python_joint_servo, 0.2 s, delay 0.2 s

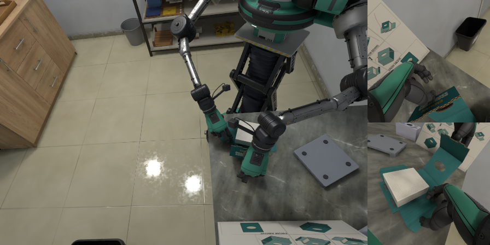R joints 54 22 -81 78 81 -40 -6, 437 81 18, -25 20 -95, 57 82 3, 50, tips 16 17 124, 24 81 125, 7 83 124, -10 41 64, -21 39 58. L joints 52 43 -55 84 45 -73 58, 569 240 110, -13 -19 -97, -92 -35 19, 26, tips 15 -27 124, 23 -69 125, 6 -69 125, -10 -40 66, -22 -39 60. Torso joints 416. Base. Camera 854 318 834, -35 -43 -83, -65 75 -12
right.servo_j([0.938, 0.384, -1.406, 1.355, 1.406, -0.698, -0.101])
right.gripper.move(0.050)
right.move_thumb(0.016, 0.017, 0.124)
right.move_index(0.024, 0.081, 0.125)
right.move_middle(0.007, 0.083, 0.124)
right.move_ring(-0.010, 0.041, 0.064)
right.move_little(-0.021, 0.039, 0.058)
left.servo_j([0.902, 0.754, -0.951, 1.472, 0.788, -1.272, 1.006])
left.gripper.move(0.026)
left.move_thumb(0.015, -0.027, 0.124)
left.move_index(0.023, -0.069, 0.125)
left.move_middle(0.006, -0.069, 0.125)
left.move_ring(-0.010, -0.040, 0.066)
left.move_little(-0.022, -0.039, 0.060)
torso.move(0.416)
base.move(0.000, 0.000, 0.000)

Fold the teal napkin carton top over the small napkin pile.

right.servo_j([0.927, 0.377, -1.413, 1.335, 1.407, -0.696, -0.112])
right.gripper.move(0.055)
right.move_thumb(0.015, 0.012, 0.125)
right.move_index(0.023, 0.081, 0.125)
right.move_middle(0.006, 0.081, 0.125)
right.move_little(-0.021, 0.039, 0.059)
left.servo_j([0.851, 0.843, -0.930, 1.711, 0.787, -1.368, 1.122])
left.gripper.move(0.033)
left.move_thumb(0.014, -0.021, 0.125)
left.move_little(-0.021, -0.039, 0.060)
